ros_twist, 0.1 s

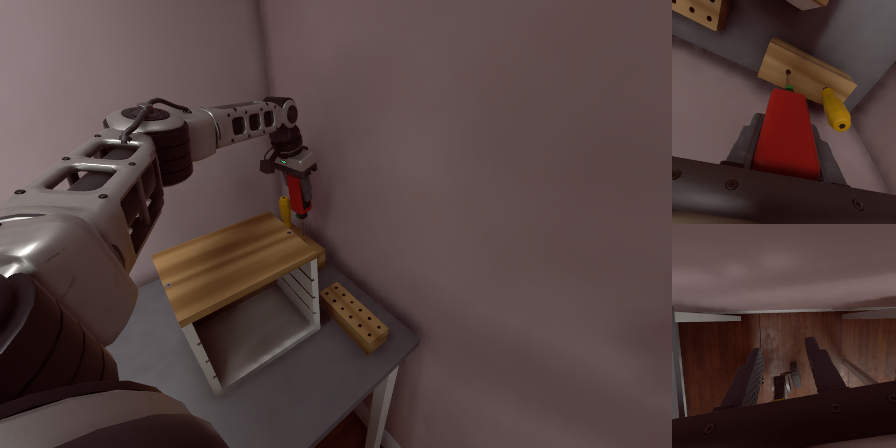R 368 -241 1089, 30 0 -95, 0 -100 0, 45. L 555 532 1004, 20 0 -98, -1 100 0, 42. Base. Head 39 35. Camera 109 55 1362, 64 51 -58, 63 -78 0

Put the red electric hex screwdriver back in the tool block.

right_twist: {linear: {x: 0.000, y: 0.000, z: 0.000}, angular: {x: 0.00, y: 0.00, z: 0.00}}
right_gripper: {position: 0.045}
left_twist: {linear: {x: -0.003, y: 0.001, z: -0.050}, angular: {x: 0.00, y: -0.03, z: -0.01}}
left_gripper: {position: 0.032}
cmd_vel: {linear: {x: 0.000, y: 0.000}, angular: {z: 0.00}}
head: {pan: 0.00, tilt: 0.00}
